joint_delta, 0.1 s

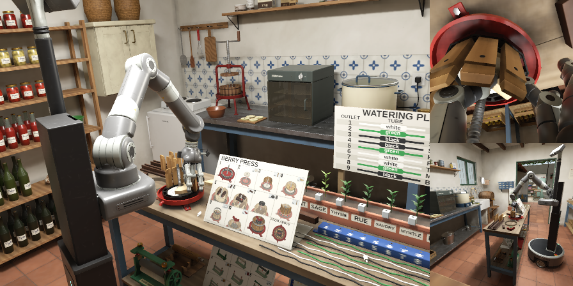R joints -44 45 -19 103 15 54 94, 482 278 100, -19 4 -98, -18 -98 0, 11, tips 0 -17 175, 30 95 176, 0 17 177, -30 95 176. Torso joints 837. Base. Camera -309 -1169 799, 53 79 -30, 82 -57 -8

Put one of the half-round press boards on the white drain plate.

R501507504501510487500489t500524489i500500500m500464479r500500500 B500500500
